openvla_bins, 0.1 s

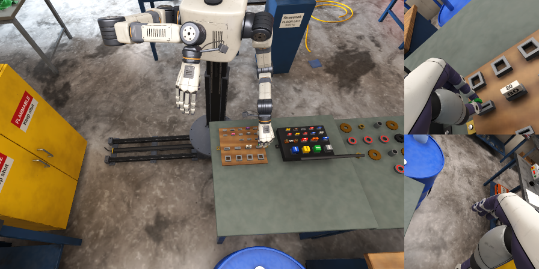R -28 -131 817, 4 50 86, -21 85 -48, 96, tips 15 -12 123, 21 106 124, 4 106 125, -13 107 122, -28 104 102. L 317 52 1207, 5 55 84, -10 -83 55, 0, tips 15 -40 125, 16 -55 126, 7 -43 71, -10 -40 64, -21 -39 57. Base. Camera 2019, -4 -50 -86

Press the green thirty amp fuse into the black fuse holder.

128 128 128 128 128 128 255 128 128 128 128 128 128 128 128 128 128 128 128 128 128 128 128 128 128 128 128 128 0 129 128 128 128 128 128 128 128 127 128 128 127 128 128 128 128 128 128
